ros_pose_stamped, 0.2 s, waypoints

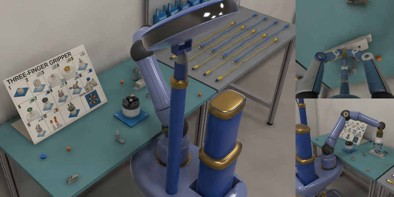R 463 -255 47, 0 0 -100, 81 58 0, 14, tips 0 -15 147, 12 8 146, -14 8 146. Base. Camera -679 967 1170, 54 -58 -61, -73 -68 1
pose: {position: {x: 0.4628, y: -0.2554, z: 0.0472}, orientation: {x: 0.456, y: 0.890, z: -0.001, w: 0.003}}
gripper: {position: 0.0141}
thumb: {thumb_x: 0.0000, thumb_y: -0.0148, thumb_z: 0.1466}
index: {index_x: 0.0119, index_y: 0.0076, index_z: 0.1463}
middle: {middle_x: -0.0143, middle_y: 0.0077, middle_z: 0.1458}
base: {forward: 0.0000, left: 0.0000, turn_left: 0.000}

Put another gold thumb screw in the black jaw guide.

pose: {position: {x: 0.4629, y: -0.2554, z: 0.0540}, orientation: {x: 0.456, y: 0.890, z: 0.000, w: 0.003}}
gripper: {position: 0.0006}
thumb: {thumb_x: 0.0000, thumb_y: -0.0088, thumb_z: 0.1442}
index: {index_x: 0.0051, index_y: 0.0033, index_z: 0.1429}
middle: {middle_x: -0.0081, middle_y: 0.0047, middle_z: 0.1428}
base: {forward: 0.0001, left: 0.0000, turn_left: 0.000}
